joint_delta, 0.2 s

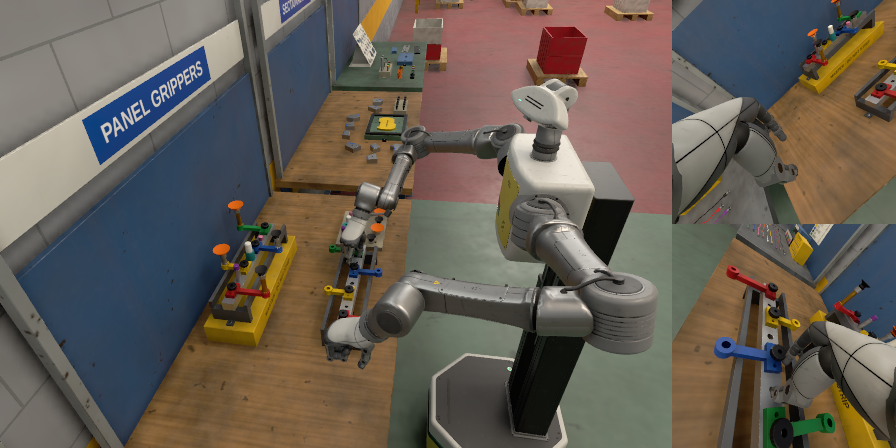R joints 61 48 -78 114 55 -44 22, 584 -38 114, 1 0 -100, 44 90 0, 23, tips 14 25 134, 15 82 136, 7 47 80, -11 43 71. L joints 92 117 -101 121 95 -40 11, 504 551 332, 0 0 -100, -98 20 0, 26, tips 14 -21 134, 16 -80 136, 7 -47 80, -11 -44 71. Torso joints 844. Base. Camera 380 1150 1134, 18 -79 -58, -98 -18 -5

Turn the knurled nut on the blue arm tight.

R529515474510591534379496t500500500i501491499m500500500r500501499 L500502499499503501496501t500500500i499500500m500500500r500500500 B500500500
